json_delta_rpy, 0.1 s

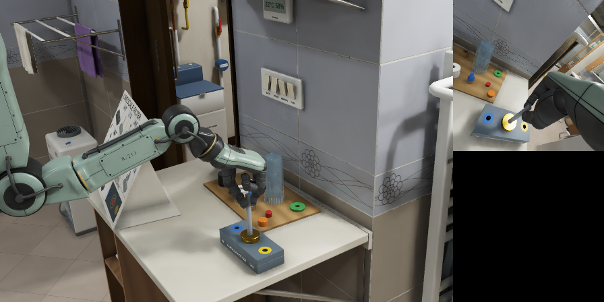R 564 -93 152, 9 -2 -100, 96 -25 9, 0, tips 17 43 148, 22 66 150, 8 54 76, -13 51 67. Base. Camera 6 -1056 753, 43 81 -39, 87 -49 -7

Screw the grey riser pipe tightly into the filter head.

{"arm": {"position": {"x": -0.4, "y": 0.0, "z": -0.2}, "rotation": {"roll": 0.1, "pitch": 0.1, "yaw": -5.6}}}
